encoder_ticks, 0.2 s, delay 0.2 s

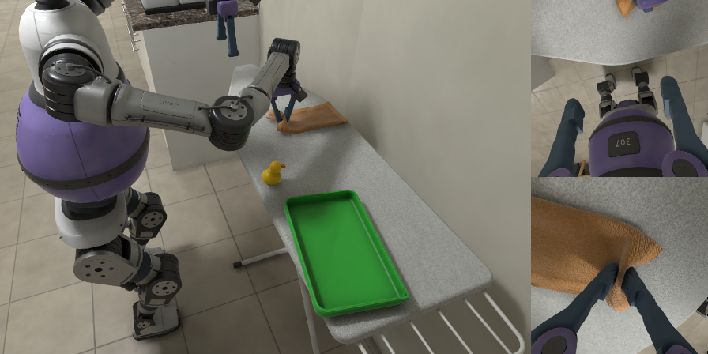R joints 74 22 -72 74 -107 97 -40, 578 -145 912, 0 0 -100, -100 3 0, 5. L joints 112 1 -87 77 -69 98 -102, 441 -60 1132, 0 0 -100, 0 -100 0, 100. Torso joints 229. Camera 176 -1045 1563, 26 69 -68, 93 -36 0
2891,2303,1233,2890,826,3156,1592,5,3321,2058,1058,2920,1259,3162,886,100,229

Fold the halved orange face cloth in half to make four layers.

2973,2240,1244,2739,846,3190,1513,6,3320,2058,1058,2920,1259,3162,885,100,229
